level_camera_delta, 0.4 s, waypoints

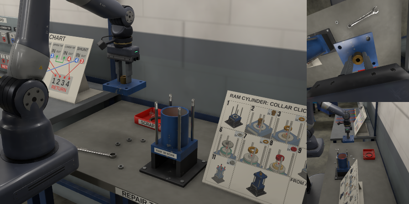R -110 405 1275, 0 100 0, -82 0 57, 30. Base. Camera 665, -1 36 93, 100 2 0

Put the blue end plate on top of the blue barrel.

R604445387500500500486 B500500500
